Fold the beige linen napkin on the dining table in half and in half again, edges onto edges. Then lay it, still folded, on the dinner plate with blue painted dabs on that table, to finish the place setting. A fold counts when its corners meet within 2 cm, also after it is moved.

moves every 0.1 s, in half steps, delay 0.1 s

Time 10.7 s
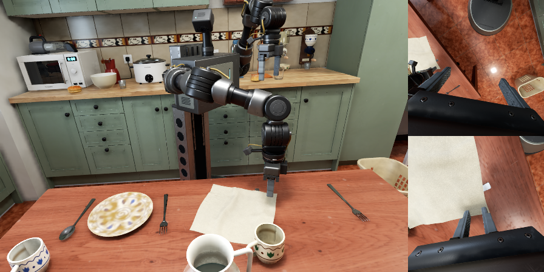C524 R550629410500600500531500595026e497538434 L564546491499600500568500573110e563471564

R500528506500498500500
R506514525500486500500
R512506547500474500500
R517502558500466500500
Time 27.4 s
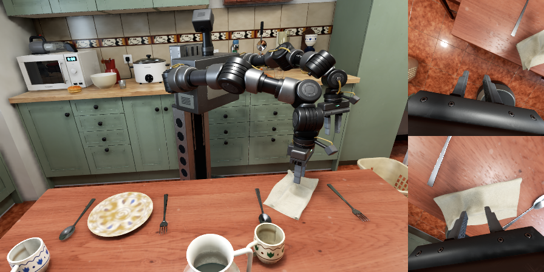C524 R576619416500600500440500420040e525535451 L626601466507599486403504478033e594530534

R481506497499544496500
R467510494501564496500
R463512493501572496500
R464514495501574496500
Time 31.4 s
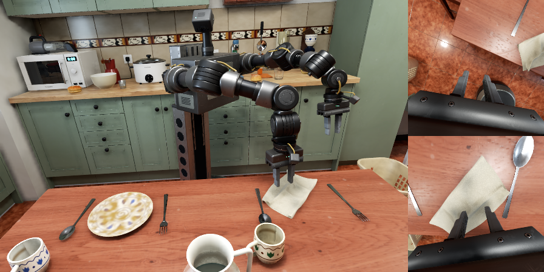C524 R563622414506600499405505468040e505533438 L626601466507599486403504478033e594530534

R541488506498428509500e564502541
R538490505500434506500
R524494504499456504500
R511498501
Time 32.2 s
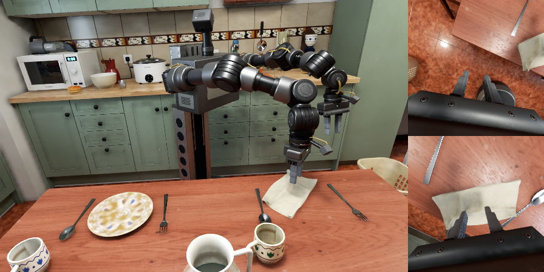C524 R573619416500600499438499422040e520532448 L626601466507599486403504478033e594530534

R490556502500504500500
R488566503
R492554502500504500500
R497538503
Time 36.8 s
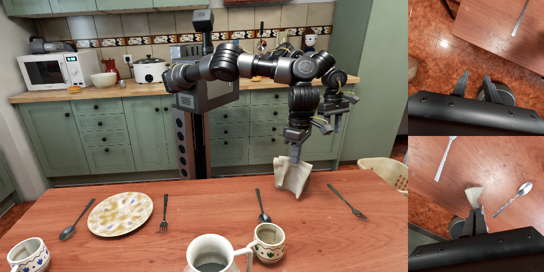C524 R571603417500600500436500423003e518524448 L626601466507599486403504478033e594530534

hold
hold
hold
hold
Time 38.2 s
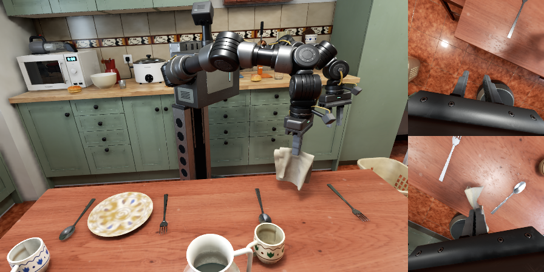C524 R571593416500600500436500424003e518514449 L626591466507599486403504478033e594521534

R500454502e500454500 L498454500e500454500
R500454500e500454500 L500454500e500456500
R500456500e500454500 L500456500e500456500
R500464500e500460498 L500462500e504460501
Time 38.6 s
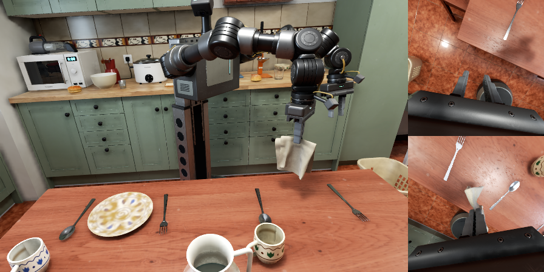C524 R571584416500600500436500423003e518504449 L626583466507599486403504478033e594511534

R500478502e499474496 L500478500e504472501
Le502490500
hold
hold
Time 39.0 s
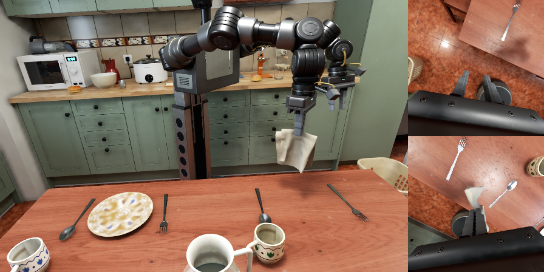C524 R571578417500600500436500423003e518498449 L626576466507599486403504478033e594505534

hold
hold
R498498500
hold
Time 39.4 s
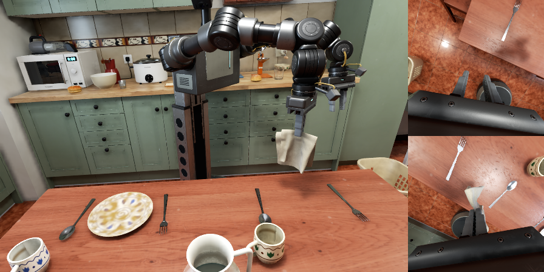C524 R571578417500600500436500423003e518499449 L626576466507599486403504478033e594505534

hold
hold
hold
hold
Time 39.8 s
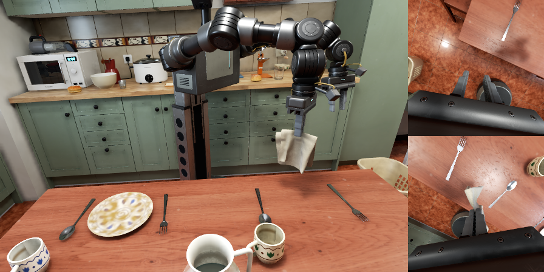C524 R571578416500600500436500423003e518498449 L626576466507599486403504478033e594505534

hold
hold
hold
hold
R453504493500508500500
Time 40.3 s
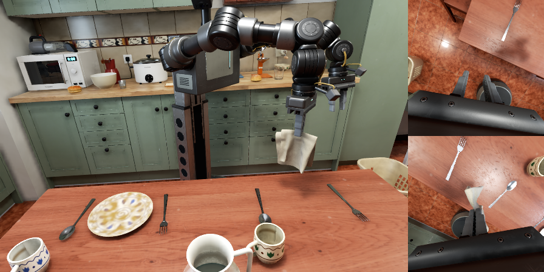C524 R571578416500600500436500423003e518498448 L626576466507599486403504478033e594505534

R408508488500514500500
R382510483500518498500
R380512483500518500500
R385514486500518500500
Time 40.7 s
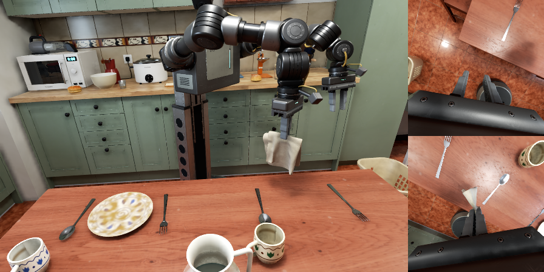C524 R556579414500600499430500429003e501497439 L626576466507599486403504478033e594505534

R394514488502518500500
R394516488502518500500
R393516486500518502500e399508482
R391518484500518502500e404506489
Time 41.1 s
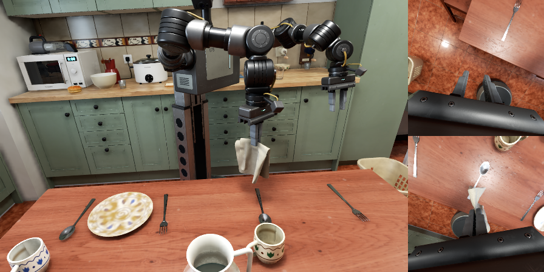C524 R534582411501600500421500439003e477499431 L627576466507599486403504478033e594505534

R395518485500518500500
R396520487500518500500 L500500502
R400518486500518500500
R400520486500518502500
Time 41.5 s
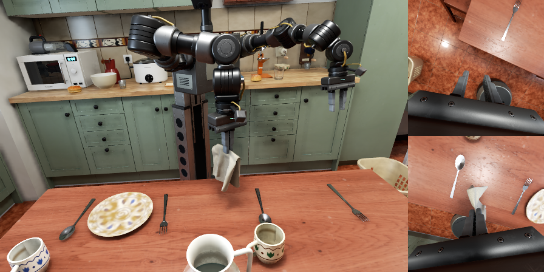C524 R512586408501600499414500449003e457501429 L626576466507599486403504478033e594505534

R400522488500518502500
R402524488500518500500
R404524487500518500500
R404524487500518500500
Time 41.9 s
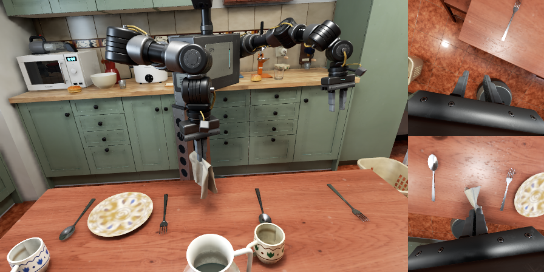C524 R491591405500600500408500461003e438507431 L626576466507599486403504478033e594505534

R404524487500518500500
R406524487500518500500
R408524488500518502500
R408526488500518502500
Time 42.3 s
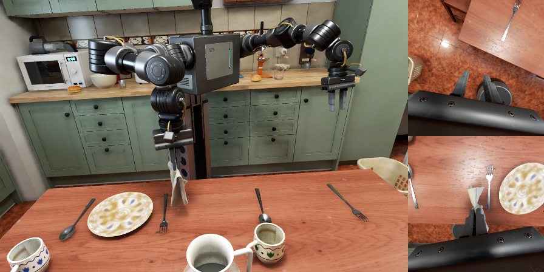C524 R471596403501600500404501473003e423514436 L626576466507599486403504478033e594505534

R410528488500518500500
R415536489500514500500
R421546489498508500500
R427556490
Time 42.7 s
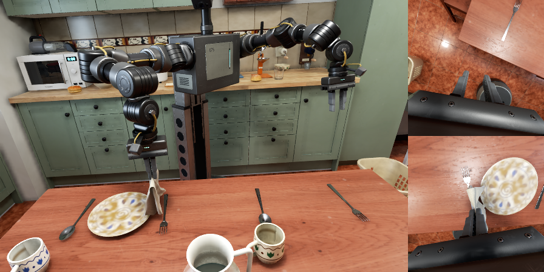C524 R453602400501600500401501485003e411520441 L626576466507599486403504478033e594505534

R434562490
R434560492
R434556492
R434552492
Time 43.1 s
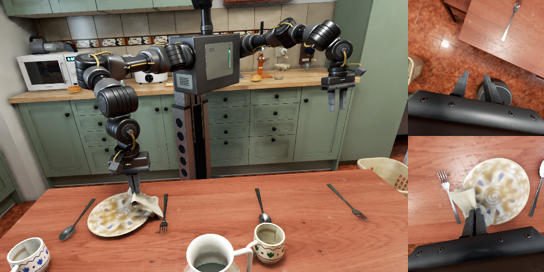C524 R438615398500600500401500486003e406525445 L626576466507599486403504478033e594505534

R438548491
R440542492
R442536492
R449530494
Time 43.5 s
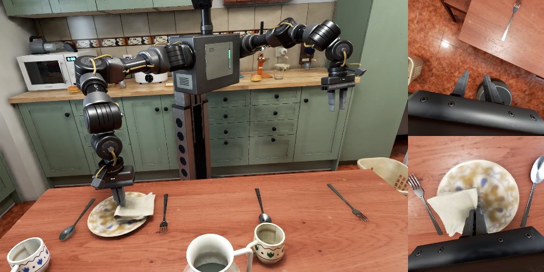C524 R427624396500600500401500486003e404527446 L626576466507599486403504478033e594505534

R459524494500500500525
R472516495
R479510497
R487504499
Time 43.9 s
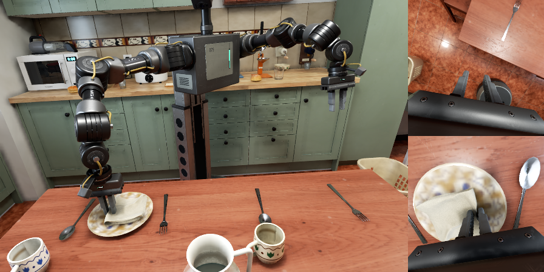C524 R417630395500600500401500486019e405528446 L626576466507599486403504478033e594505534

R492498500
R496488499
R496476501500502500522
R497454503
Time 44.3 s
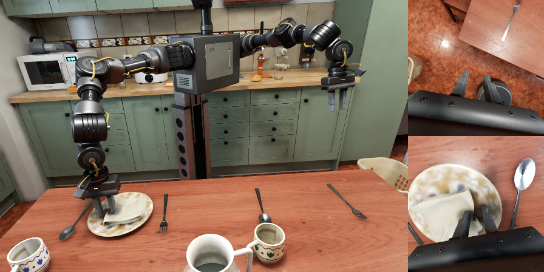C524 R414630395500600500401500486028e404528447 L626576466507599486403504478033e594505534

R499436511
R509430529e463496532 Le498500500
R519434549e456494538
R526434563e455490542
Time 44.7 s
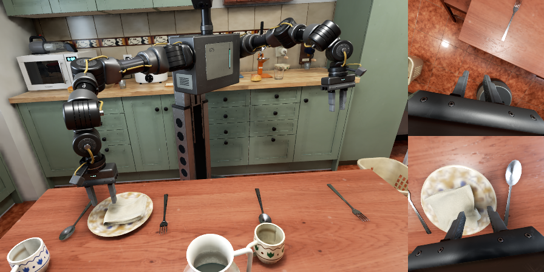C524 R414620396501600500401501487050e398528452 L626576466507599486403504478033e594505534

R533434572e457484544 Le502498501
R538436583e461470543 Le502500501
R538442585e468458537 Le502500501
R527462557e481466523
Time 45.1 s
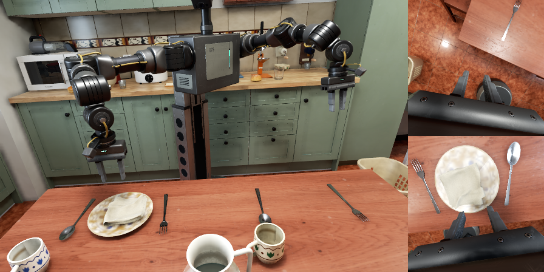C524 R420607409500600499401500487050e389524461 L626576466507599486403504478033e594505534

R513484526
hold
hold
hold
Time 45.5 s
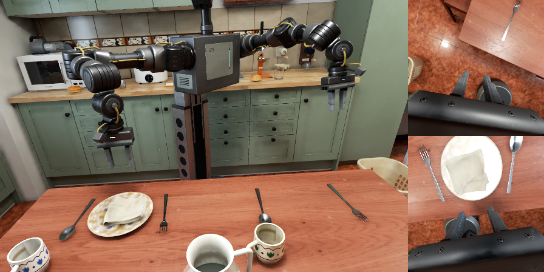C524 R424600418500600499401500487050e387520464 L626576466507599486403504478033e594505534

R525526502514498497480
R550550502527498493500
R562564499533500492500
R564566498535500491500
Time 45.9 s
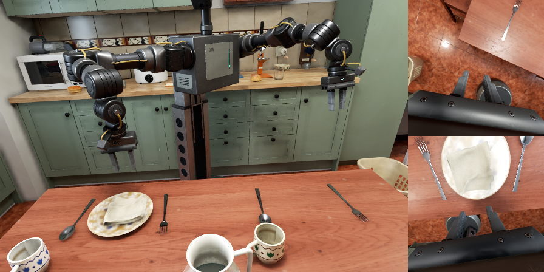C524 R429605419503600509401504486038e392522458 L626576467507599486403504478033e594505534

R562564501535500491500
R558558502531500490500
R536536503519500493500
R515514502508500498500
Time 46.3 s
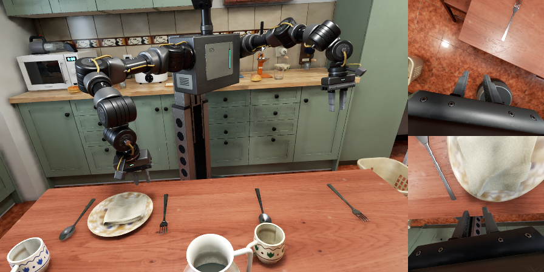C524 R441619418509594532402513488030e408528444 L626576466507599486403504478033e594505534

hold
hold
hold
hold
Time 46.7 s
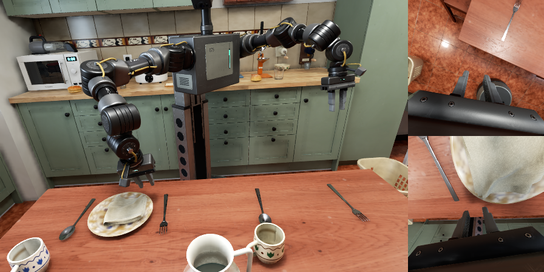C524 R443621419510593536402515489030e411530442 L626576466507599486403504478033e594505534

hold
hold
hold
Re500510502
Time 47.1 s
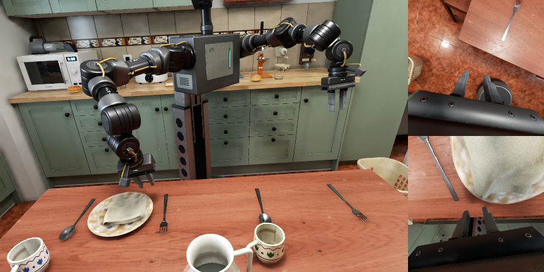C524 R443621419510593536402515489030e411530442 L626576466507599486403504478033e594505534

hold
R498502500500500500470
R494506500495500503500
R484514502488500509500
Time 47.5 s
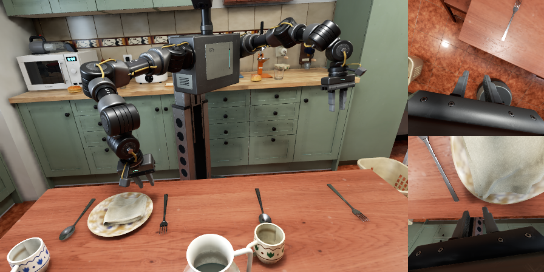C524 R443621418510593535402515489028e410531442 L626576466507599486403504478033e594505534

R480518503485500512500
R482518502483498513500
R486518502485498512500
R489520499484498510500
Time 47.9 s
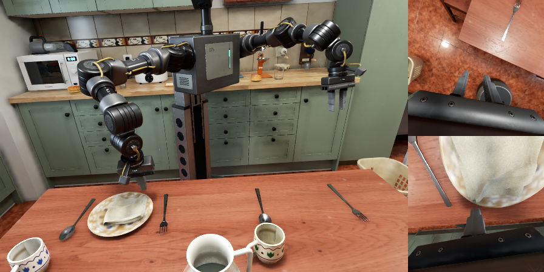C524 R439624419501597525401505487000e407530444 L626576466507599486403504478033e594505534

R493520498489500507500
R497518497
R504514493
R507506488
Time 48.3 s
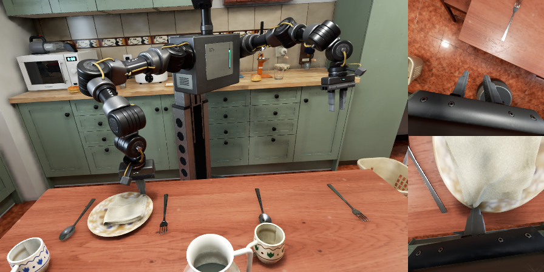C524 R438628418497598519401500486000e406530445 L626576466507599486403504478033e594505534

R509502485
R511502485
R511502485
R511502485
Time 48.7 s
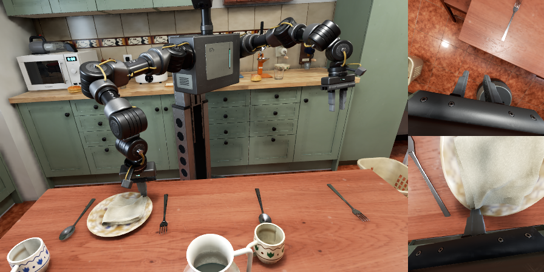C524 R440629415497598520401500486000e409531443 L626576466507599486403504478033e594505534

R506494492
R502484501
R497466511
R494450518
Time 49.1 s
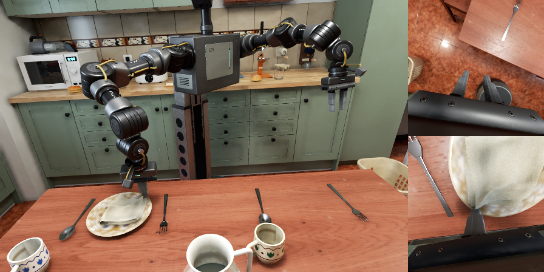C524 R441627414497598520401500486000e410532443 L626577466507599486403504478033e594505534

R494452518
R497464513
R498474509
R498476507
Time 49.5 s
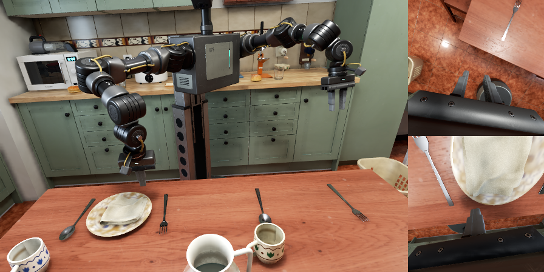C524 R440619417497598519401500486000e406528445 L626576466507599486403504478033e594505534

R496476509
R497476511
R498478509
R499486504
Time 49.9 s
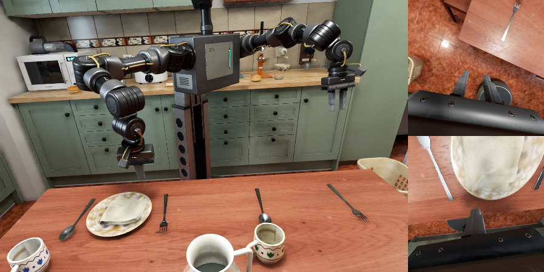C524 R439613419497598519401500486000e403526447 L626576466507599486403504478033e594505534

hold
hold
hold
R500500500500496498540
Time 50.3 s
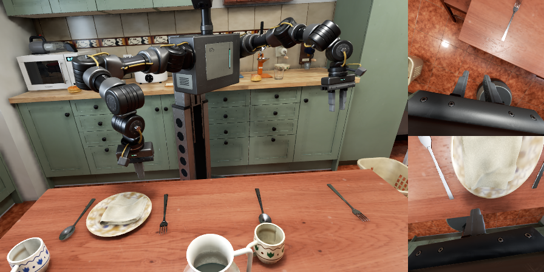C524 R439612419497598519401500486000e403525447 L626576466507599486403504478033e594505534

R500506492496474491540
R498512484492450484540
R497514478489436480540
R498514478488434478540
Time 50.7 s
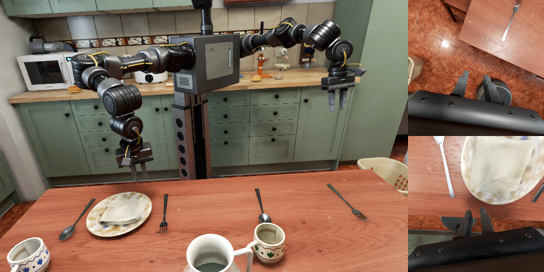C524 R439614418500599517405505469019e402525448 L626576466507599486403504478033e594505534

R498514478488434478540
R499512480488434478527
R498512478488434476500
R498514478488434476500
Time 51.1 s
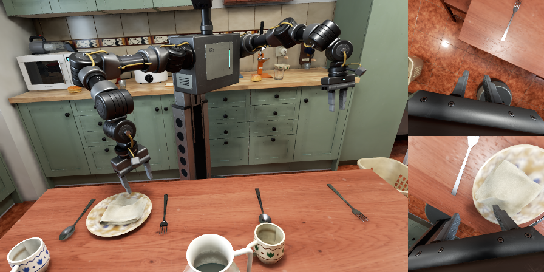C524 R439617413510599510435514425075e399523450 L626576466507599486403504478033e594505534

R497514478488434478500
R498512478488434478500
R499512480488434478500
R499514480486434477500
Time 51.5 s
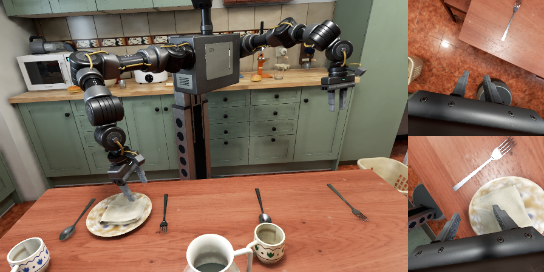C524 R438619409520597510473515405075e399523451 L626576466507599486403504478033e594505534

R498514478488434476500
R499512480489438480500
R501508487493460487500
R501504496497482495500
